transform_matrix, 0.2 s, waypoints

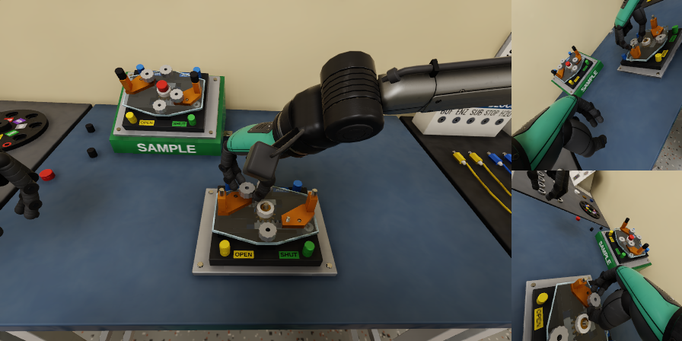R 440 -99 81, 2 0 -100, 84 55 2, 27, tips 14 26 124, 24 68 125, 6 68 125, -10 42 56, -22 42 51. L 428 205 109, 0 0 -100, -77 64 0, 21, tips 15 -28 125, 24 -65 126, 6 -64 126, -10 -40 66, -22 -39 60. Base. Head -16 32. Camera 176 -25 379, 69 -23 -69, -26 -96 5
right matrix: -0.548 0.836 0.024 0.440 0.836 0.549 0.003 -0.099 -0.011 0.022 -1.000 0.081; gripper: 0.027; thumb: 0.014 0.026 0.124; index: 0.024 0.068 0.125; middle: 0.006 0.068 0.125; ring: -0.010 0.042 0.056; little: -0.022 0.042 0.051
left matrix: -0.639 -0.770 -0.003 0.428 -0.770 0.639 0.001 0.205 0.001 0.003 -1.000 0.109; gripper: 0.021; thumb: 0.015 -0.028 0.125; index: 0.024 -0.065 0.126; middle: 0.006 -0.064 0.126; ring: -0.010 -0.040 0.066; little: -0.022 -0.039 0.060
base: 0.000 0.000 0.000
head: -0.273 0.557

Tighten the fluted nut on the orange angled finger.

right matrix: -0.812 0.584 0.013 0.441 0.584 0.811 0.020 -0.099 0.001 0.024 -1.000 0.081; gripper: 0.028; thumb: 0.015 0.025 0.124; index: 0.024 0.069 0.125; ring: -0.010 0.040 0.062; little: -0.021 0.040 0.056
left matrix: -0.639 -0.769 -0.004 0.428 -0.770 0.639 0.002 0.205 0.001 0.004 -1.000 0.109; little: -0.021 -0.039 0.060
head: -0.275 0.556
